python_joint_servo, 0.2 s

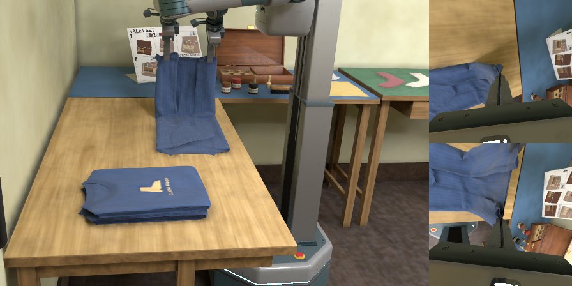R joints 91 5 -114 136 93 -95 131, 307 -131 252, 0 -49 -87, 0 -87 49, 4. L joints 82 13 -95 108 77 -64 -84, 490 -137 254, 0 -37 -93, -1 -93 37, 4. Torso joints 878. Base. Camera 616 1970 710, -15 -92 -37, -99 14 5
right.servo_j([1.592, 0.089, -1.995, 2.375, 1.625, -1.657, 2.294])
right.gripper.move(0.004)
left.servo_j([1.424, 0.229, -1.667, 1.894, 1.344, -1.110, -1.459])
left.gripper.move(0.004)
torso.move(0.878)
base.move(0.000, 0.000, 0.000)

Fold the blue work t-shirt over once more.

right.servo_j([1.592, 0.078, -1.993, 2.366, 1.633, -1.660, 2.295])
right.gripper.move(0.000)
left.servo_j([1.422, 0.239, -1.665, 1.901, 1.342, -1.105, -1.461])
left.gripper.move(0.000)
base.move(0.001, 0.044, 0.000)
